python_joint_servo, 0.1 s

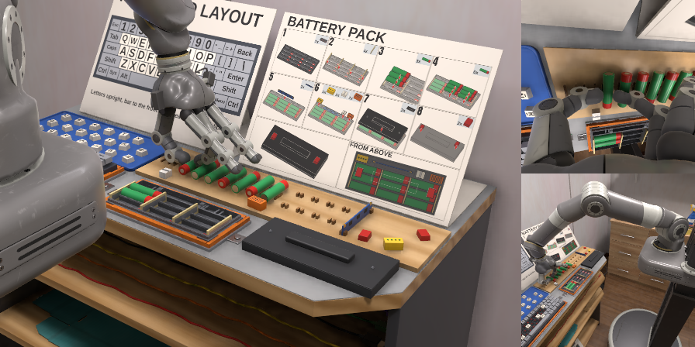R joints -40 67 -26 73 2 58 91, 661 217 22, -1 -20 -98, -2 -98 20, 14, tips 0 -20 158, 30 122 159, 0 18 159, -30 125 157. Torso joints 829. Base. Camera -289 -550 589, 76 49 -43, 55 -83 2
arm.servo_j([-0.694, 1.164, -0.451, 1.280, 0.043, 1.013, 1.584])
arm.gripper.move(0.014)
arm.move_thumb(0.000, -0.020, 0.158)
arm.move_index(0.030, 0.122, 0.159)
arm.move_middle(0.000, 0.018, 0.159)
arm.move_ring(-0.030, 0.125, 0.157)
torso.move(0.829)
base.move(0.000, 0.000, 0.000)

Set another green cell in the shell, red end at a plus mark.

arm.servo_j([-0.692, 1.164, -0.450, 1.281, 0.045, 1.011, 1.583])
arm.gripper.move(0.013)
arm.move_thumb(0.000, -0.017, 0.158)
arm.move_index(0.030, 0.125, 0.156)
arm.move_middle(0.000, 0.016, 0.160)
arm.move_ring(-0.030, 0.126, 0.156)
